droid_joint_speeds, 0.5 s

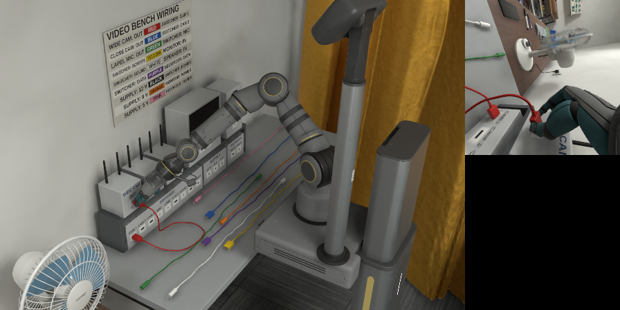R joints 23 45 57 107 -26 2 -66, 520 275 169, 56 8 -83, 0 100 9, 8, tips 12 24 105, 13 50 106, 6 38 52. Torso joints 590. Base. Camera -454 1285 1174, 46 -72 -52, -84 -54 0

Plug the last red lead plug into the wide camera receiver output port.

[0.06, 0.10, 0.09, -0.08, -0.06, 0.13, -0.08, 1.00, 0.002, 0.023, -0.016, 0.005, -0.020, -0.018, 0.000, 0.000, 0.000, 0.000, 0.000, 0.000, 0.000]
